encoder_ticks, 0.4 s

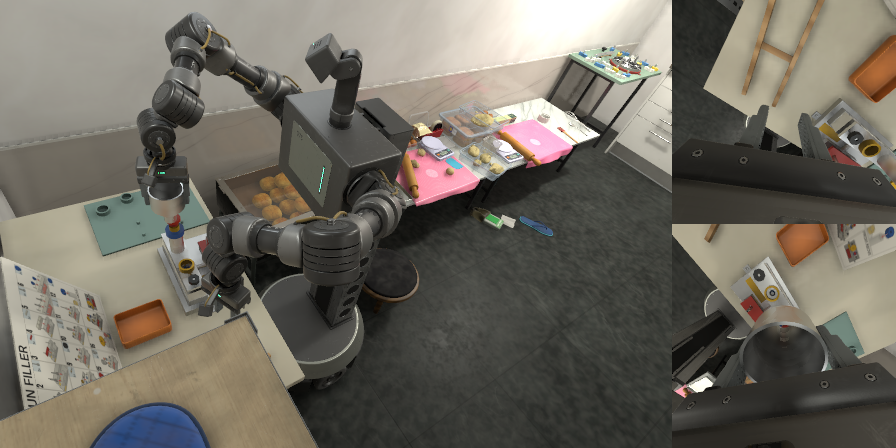R joints 131 0 -116 85 -69 43 102, 525 -37 349, 0 -1 -100, 94 -33 0, 83. L joints 122 31 -127 115 -62 17 -166, 487 253 202, 0 0 -100, 43 -90 0, 41. Torso joints 735. Base. Camera 684 779 1118, -48 -52 -71, -83 53 17
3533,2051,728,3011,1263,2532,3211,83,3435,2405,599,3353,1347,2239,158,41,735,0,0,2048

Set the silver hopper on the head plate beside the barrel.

3494,2010,758,3020,1281,2491,3280,73,3435,2405,600,3353,1348,2238,159,41,735,0,0,2048
